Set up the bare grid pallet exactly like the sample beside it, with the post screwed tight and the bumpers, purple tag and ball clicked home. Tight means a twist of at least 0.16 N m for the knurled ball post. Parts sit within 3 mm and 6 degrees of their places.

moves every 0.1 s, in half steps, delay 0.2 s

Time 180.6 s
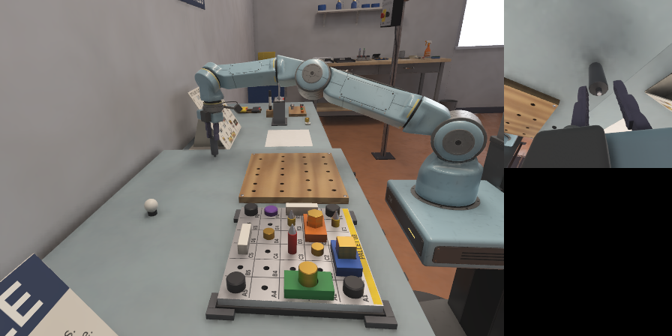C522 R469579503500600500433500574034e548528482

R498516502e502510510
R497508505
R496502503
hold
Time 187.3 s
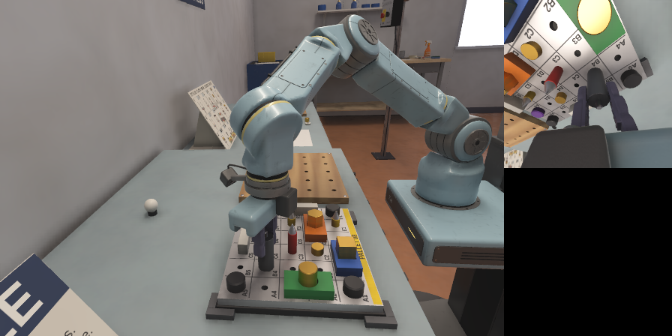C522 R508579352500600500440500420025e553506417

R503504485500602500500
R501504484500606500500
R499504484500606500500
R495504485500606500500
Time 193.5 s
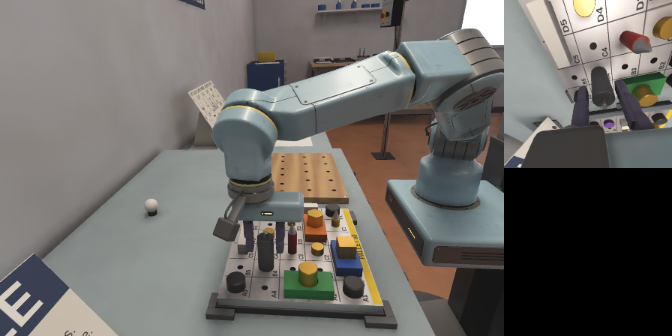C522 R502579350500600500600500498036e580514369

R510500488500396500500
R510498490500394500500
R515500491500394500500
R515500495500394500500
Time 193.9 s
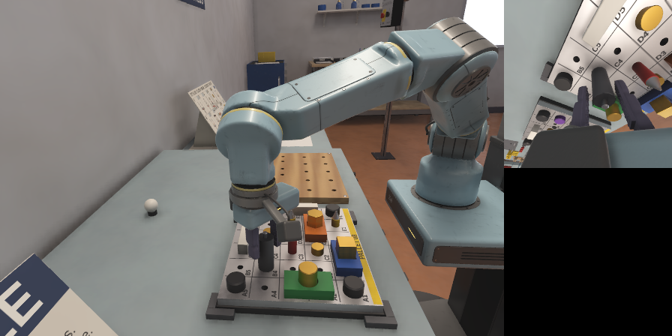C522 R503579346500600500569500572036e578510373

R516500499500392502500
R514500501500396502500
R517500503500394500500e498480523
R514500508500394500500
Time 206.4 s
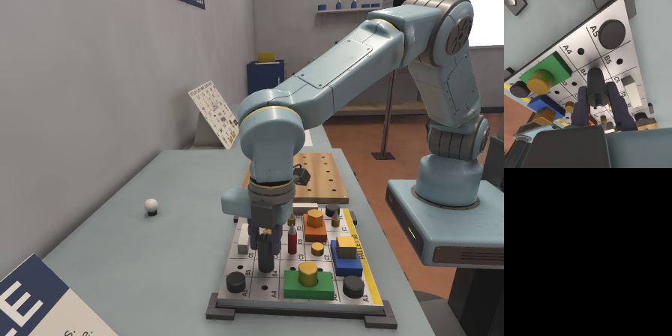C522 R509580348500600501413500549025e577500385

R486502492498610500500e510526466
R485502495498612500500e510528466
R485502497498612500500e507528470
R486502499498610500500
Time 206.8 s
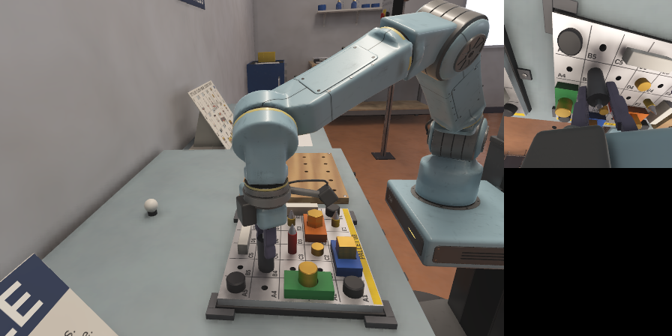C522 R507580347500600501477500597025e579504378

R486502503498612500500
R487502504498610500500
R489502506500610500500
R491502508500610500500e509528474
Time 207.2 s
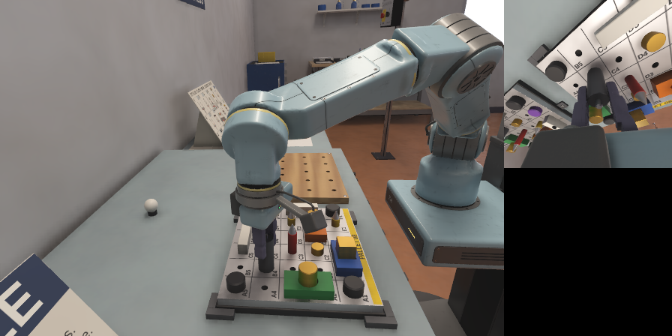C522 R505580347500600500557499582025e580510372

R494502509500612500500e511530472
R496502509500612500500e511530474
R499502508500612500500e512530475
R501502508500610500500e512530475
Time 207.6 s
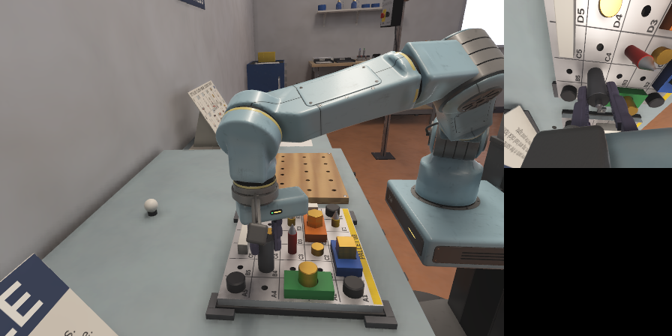C522 R503580349500600500599500514025e582515367

R503502508500610500500e513534473
R507502505500610500500
R509502503500610500500
R508502501500606500500
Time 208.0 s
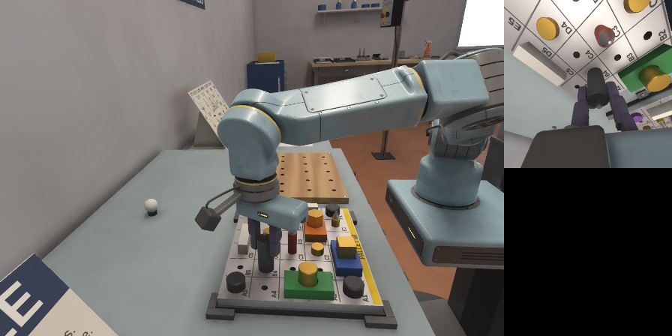C522 R504580352500600500577500436025e584522361

R506502499500580500500
R506502497498554500500
R508502497498544500500
R507502495500540500500
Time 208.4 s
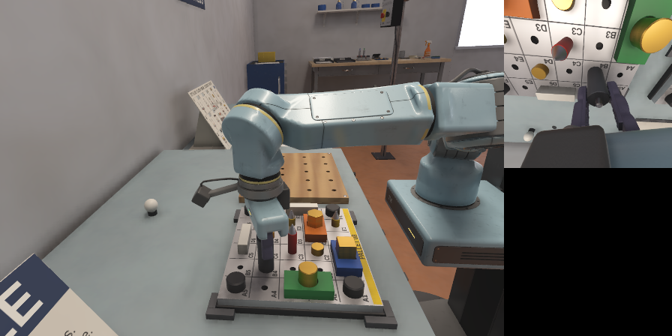C522 R505580353500600501516501401026e587528357

R505502495500534498500
R503502495498526498500
R503502495498518500500
R503502495500514500500
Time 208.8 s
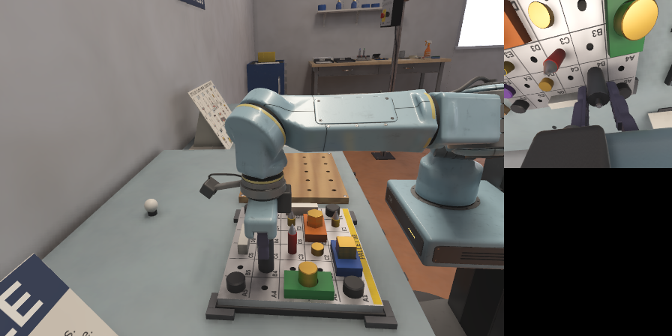C522 R506580353500600501489501401025e587531355

hold
hold
R502502498
R500502500498506500511
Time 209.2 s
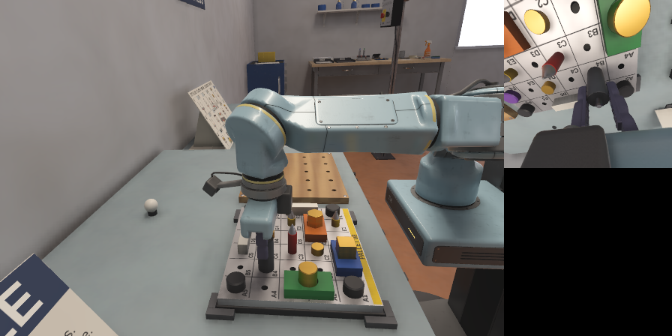C522 R507580353500600501482501402025e588532355

hold
hold
hold
hold
hold
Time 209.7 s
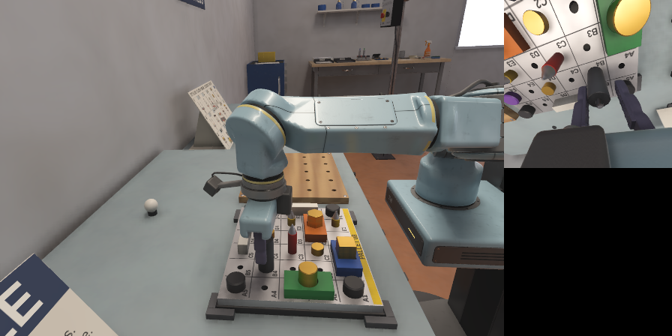C522 R507580353500600500481500402036e588532355

R500498502
R501494506
R501478506
R501462504
R497442505502492500500
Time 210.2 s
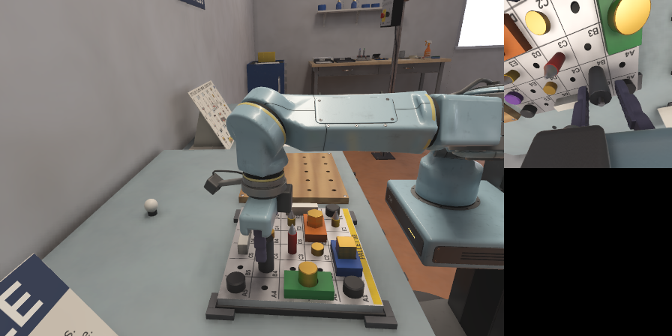C522 R507579354500600500480500402036e588531355

R491434506502482502500
R480452514503462504500e484470523
R471478521503440506500
R464496523505430507500
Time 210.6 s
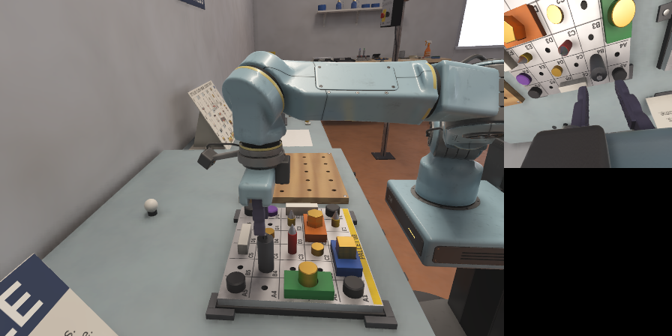C522 R505566355499600501491501400036e587524359

R462498525507426507504
R463498521507424507500
R463498521509424506500
R465498521511424506500
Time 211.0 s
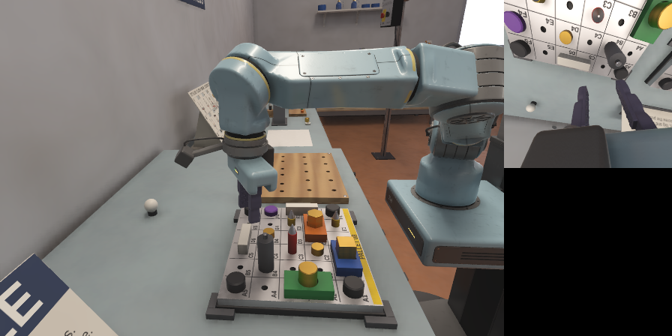C522 R497565360493600503543506410040e582519364

R467500518511426504500
R467498518513426504500
R467498518515424503500
R469498518515424503500e483494519
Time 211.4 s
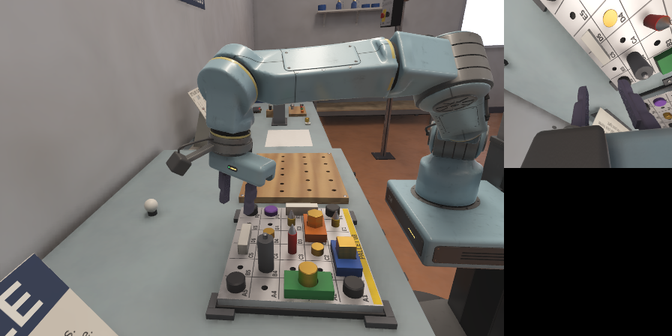C522 R490565364487599505585514449040e578515370

R471498518515426503500
R472500515517426503500
R473500517519426503500
R475500517521426502500
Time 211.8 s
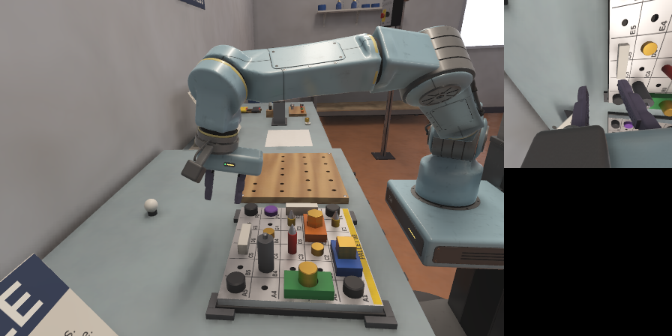C522 R483565368481598508598519506040e574513375

R475500519521428502500
R475502519522428500500
R477502518524426500500
R477502520526426499500
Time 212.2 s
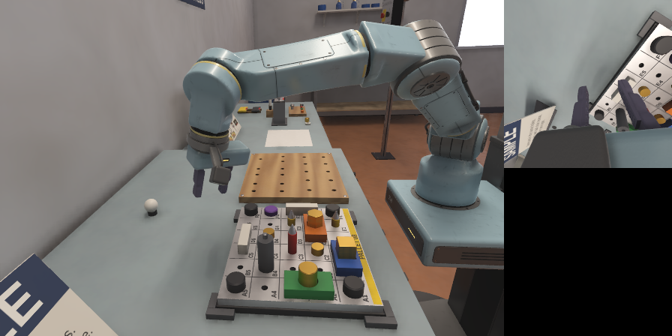C522 R477565372474596510578514561040e571511380

R480500522526428499500
R478502522526430499500
R478502524528428499500e493494516
R480502526528428499500
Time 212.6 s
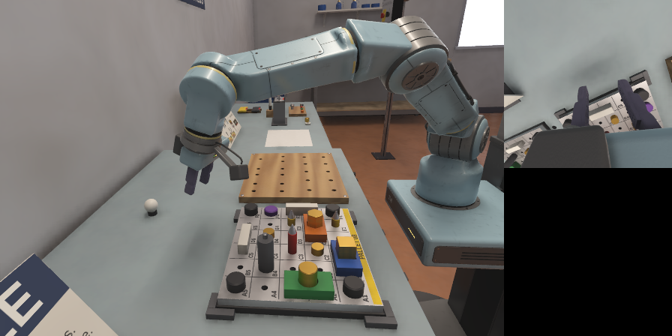C522 R472565377469594513533498594040e568509385

R480504526530430499500
R479504528532430496500
R478504526532430496500
R477500531532432498500
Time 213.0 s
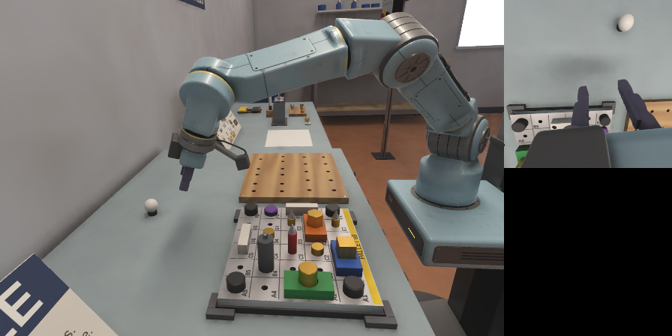C522 R467566383463592515479476595040e566507389

R477500533534432498500
R475502533536432496500
R475502533537434493500
R475500533538434495500
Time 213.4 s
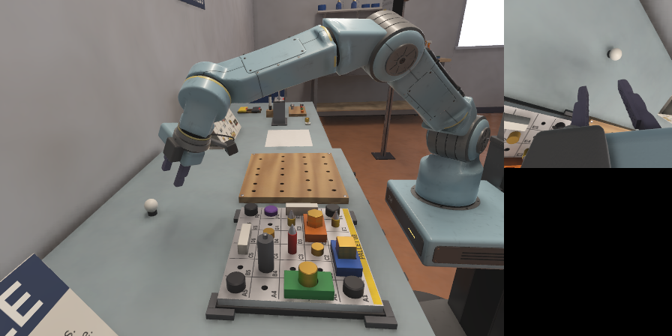C522 R462566389457589517435457562040e563505395

R474502533538434495500
R472500534539434493500
R472500534541436493500
R472498534542436494500e486506521
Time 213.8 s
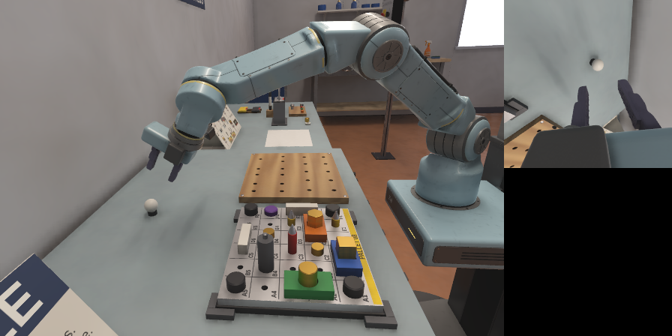C522 R456567397452586519414450508040e560505401

R470496534543436492500
R470498534543438492500
R467502532543438492500
R467514532545440492500
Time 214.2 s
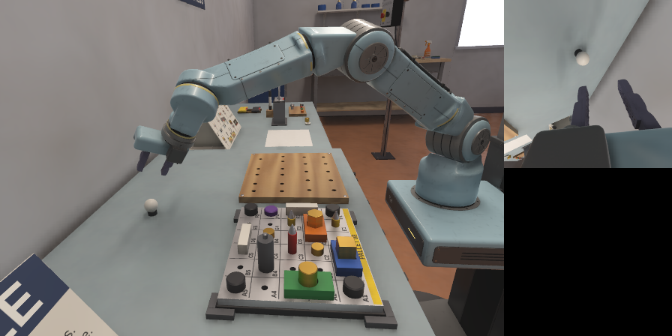C522 R450566404447582522422462451040e556507407

R467534530545442492500
R472554523537452491500
R479562516527466493500
R488548510516480497500
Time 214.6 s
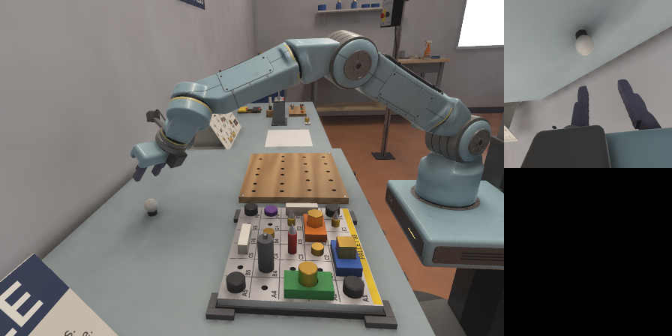C522 R442571411442578523452490413040e551511413

R496528503
R500512500
R500504500500500500500
hold
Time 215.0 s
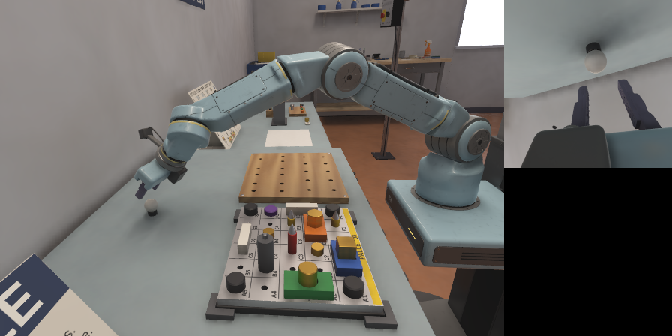C522 R440581412441577523463500407040e548516414

hold
hold
R500510500
R498520502
R498528502
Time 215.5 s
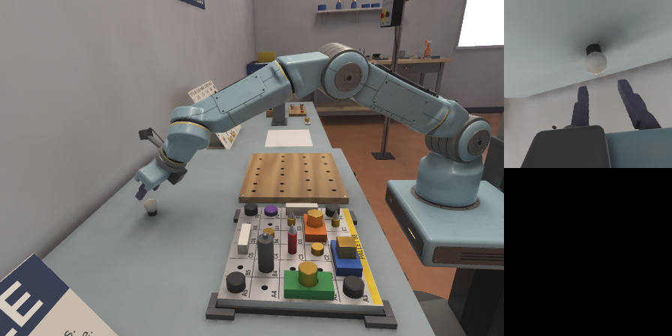C522 R440581412440577523463500407040e548517414

R498528502
R500530500
R500528498
R499520496
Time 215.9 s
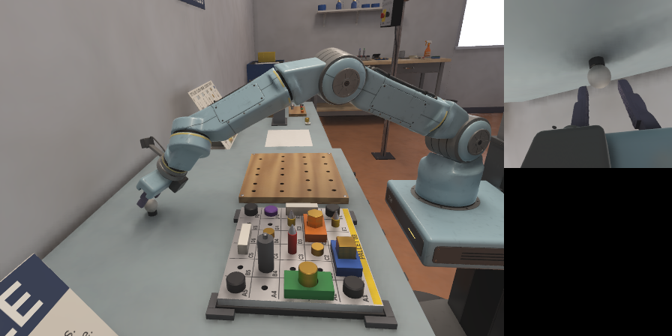C522 R440587413441577523463500407040e546519413

R499510496
R499504496
hold
hold
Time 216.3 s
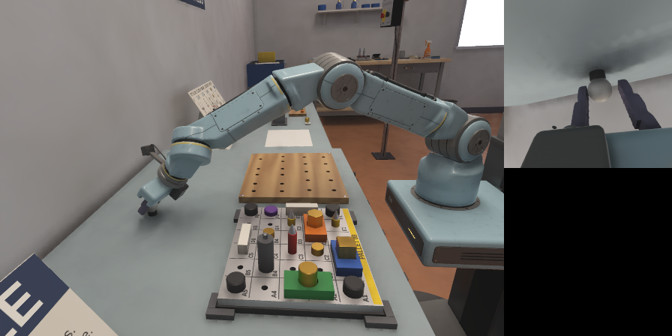C522 R440590412441577523463500407040e546521413

R500500500500500500483
hold
hold
hold
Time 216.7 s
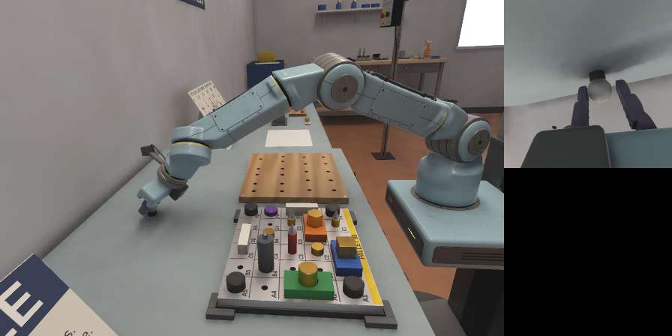C522 R440591412441577523463500407033e545521413

hold
hold
R500500500500500500490
hold
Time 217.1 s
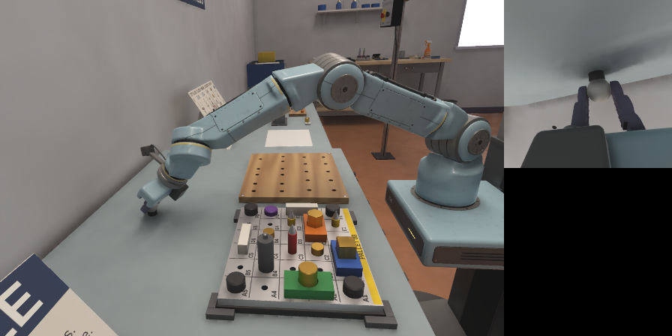C522 R440591412441577523463500407030e545521413

hold
hold
hold
R502482498
R509464492
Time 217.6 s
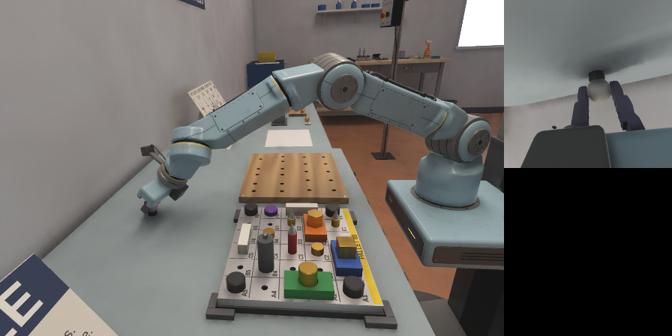C522 R440591412441577523463500407030e545521413

R533442472500496500500
R559430447500492500500
R579420429500492500500
R588424423500490498500e580416461
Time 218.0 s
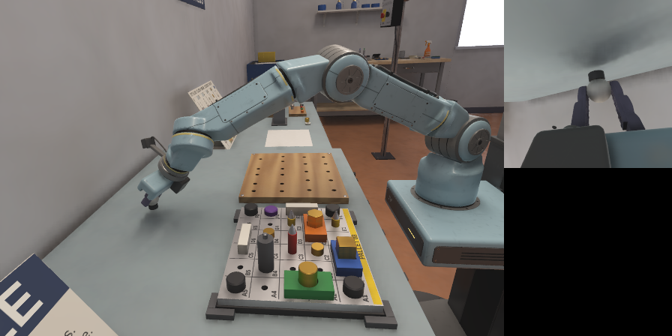C522 R443584409440577523465500407030e549515412

R591424420500490498500e585420464
R593426418500490500500
R593438418502490500500
R593452418502488498500
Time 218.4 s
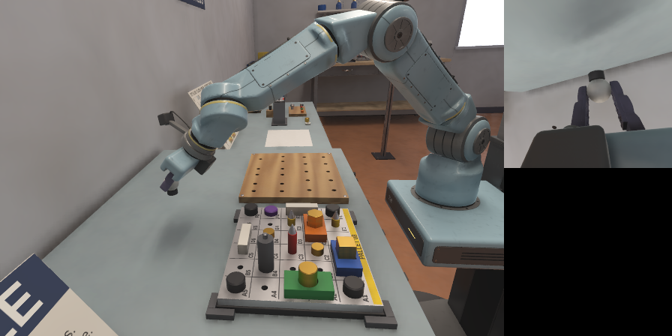C522 R461566393439577518472500404030e566496404

R592472416500488498500
R591494418500490500500
R592504414500490500500
R591506416500490500500
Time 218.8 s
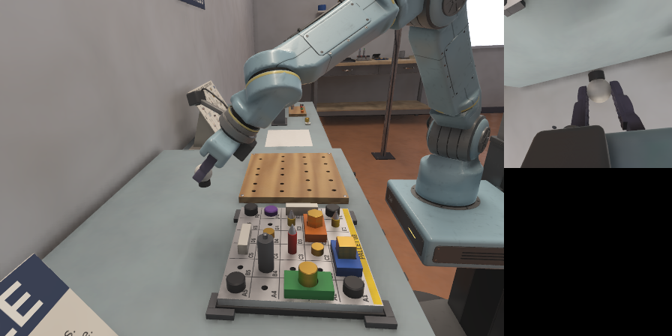C522 R482555375437577512481500402030e583484399

R575522432500492500500
R557538447500492500500
R531536470
R510524490
